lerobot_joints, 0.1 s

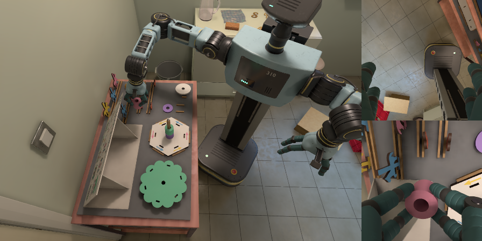R joints -11 93 16 113 -95 92 82, 412 -444 178, 9 -13 -99, -52 84 -16, 18, tips 19 -17 131, 19 17 131, -19 19 131, -19 -19 130. L joints 112 68 -80 122 -66 111 -31, 356 252 307, 0 0 -100, 0 -100 0, 112, tips 19 66 131, 19 -66 131, -19 -66 131, -19 66 131. Torso joints 731. Base. Camera 790 59 936, -45 -30 -84, -55 83 0
{"right_j1.pos": -10.6, "right_j2.pos": 92.7, "right_j3.pos": 15.9, "right_j4.pos": 112.9, "right_j5.pos": -94.7, "right_j6.pos": 92.1, "right_j7.pos": 81.6, "right_grip.pos": 16, "right_thumb_x.pos": 19.1, "right_thumb_y.pos": -16.7, "right_thumb_z.pos": 130.9, "right_index_x.pos": 18.6, "right_index_y.pos": 17.4, "right_index_z.pos": 130.8, "right_middle_x.pos": -18.6, "right_middle_y.pos": 18.6, "right_middle_z.pos": 130.7, "right_ring_x.pos": -18.6, "right_ring_y.pos": -18.9, "right_ring_z.pos": 130.5, "left_j1.pos": 111.6, "left_j2.pos": 68.2, "left_j3.pos": -79.9, "left_j4.pos": 122.1, "left_j5.pos": -66.0, "left_j6.pos": 110.5, "left_j7.pos": -31.0, "left_grip.pos": 100, "left_thumb_x.pos": 18.6, "left_thumb_y.pos": 66.1, "left_thumb_z.pos": 131.0, "left_index_x.pos": 18.6, "left_index_y.pos": -66.1, "left_index_z.pos": 131.0, "left_middle_x.pos": -18.6, "left_middle_y.pos": -66.1, "left_middle_z.pos": 131.0, "left_ring_x.pos": -18.6, "left_ring_y.pos": 66.1, "left_ring_z.pos": 131.0, "t1.pos": 730.7, "forward.pos": 0.0, "left.pos": 0.0, "turn_left.pos": 0.0}

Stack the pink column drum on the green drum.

{"right_j1.pos": -8.7, "right_j2.pos": 100.4, "right_j3.pos": 23.8, "right_j4.pos": 108.6, "right_j5.pos": -84.4, "right_j6.pos": 99.0, "right_j7.pos": 79.5, "right_grip.pos": 3, "right_thumb_x.pos": 18.9, "right_thumb_y.pos": -13.4, "right_thumb_z.pos": 130.0, "right_index_x.pos": 18.6, "right_index_y.pos": 12.6, "right_index_z.pos": 129.6, "right_middle_x.pos": -18.6, "right_middle_y.pos": 14.4, "right_middle_z.pos": 129.6, "right_ring_x.pos": -18.6, "right_ring_y.pos": -15.2, "right_ring_z.pos": 129.5, "left_j1.pos": 111.6, "left_j2.pos": 68.2, "left_j3.pos": -79.9, "left_j4.pos": 122.1, "left_j5.pos": -66.0, "left_j6.pos": 110.6, "left_j7.pos": -31.0, "left_grip.pos": 100, "left_thumb_x.pos": 18.6, "left_thumb_y.pos": 66.1, "left_thumb_z.pos": 131.0, "left_index_x.pos": 18.6, "left_index_y.pos": -66.1, "left_index_z.pos": 131.0, "left_middle_x.pos": -18.6, "left_middle_y.pos": -66.1, "left_middle_z.pos": 131.0, "left_ring_x.pos": -18.6, "left_ring_y.pos": 66.1, "left_ring_z.pos": 131.0, "t1.pos": 730.7, "forward.pos": 0.0, "left.pos": -0.1, "turn_left.pos": 0.0}
